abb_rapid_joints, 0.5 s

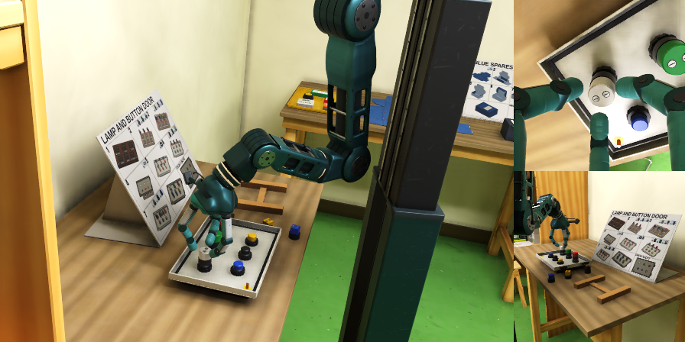R joints -36 -18 130 -14 -67 -161, 321 137 90, 11 4 -99, -95 -29 -12, 35, tips 0 -26 151, 22 13 152, -22 13 152. Torso joints 795. Base. Camera 244 1059 696, -2 -91 -42, -100 -3 9
MoveAbsJ [-35.6,-18.3,130.3,-14.2,-67.1,-161.1], vmax, fine, tool0;
g_MoveTo 34.9;
Set_thumb [0.0,-25.8,151.2];
Set_index [22.4,12.9,151.9];
Set_middle [-22.2,12.8,151.8];
Set_torso [795.0];
Set_base [0.0,0.0,0.0];

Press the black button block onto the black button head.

MoveAbsJ [-26.7,-13.5,136.8,-21.1,-83.3,-151.3], vmax, fine, tool0;
g_MoveTo 44.5;
Set_thumb [0.0,-30.8,152.2];
Set_index [26.7,15.4,152.6];
Set_middle [-26.5,15.3,152.5];
